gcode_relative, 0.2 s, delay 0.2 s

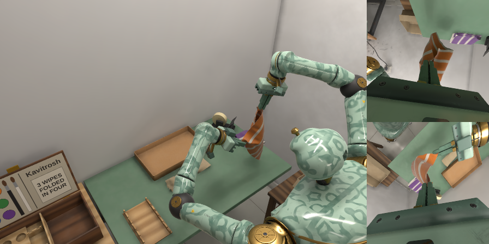R 523 -156 355, 15 20 -97, 44 86 25, 2. L 513 -51 210, -22 -80 -56, 97 -25 -2, 2. Base. Camera -110 647 1087, 65 -42 -64, -57 -82 -4

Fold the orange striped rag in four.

T1 G91 G1 X-0.6 Y-6.1 Z-4.5 A4.6 B2.7 C-3.7 S0.0
T2 G91 G1 X-0.1 Y9.0 Z15.2 A5.9 B-1.2 C1.3 S0.0
